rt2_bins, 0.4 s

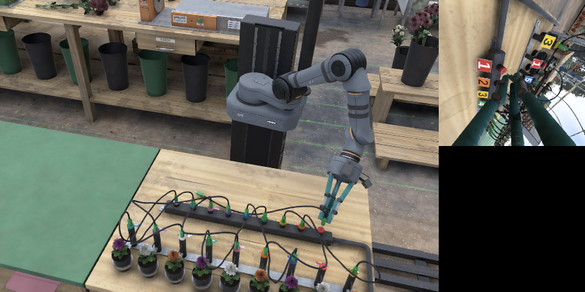R 511 386 900, 75 -14 -64, 39 88 26, 15. Base. Camera 1408 347 1861, -73 -27 -63, -36 93 2

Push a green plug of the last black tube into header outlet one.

0 129 127 118 131 124 128 254 128 128 128
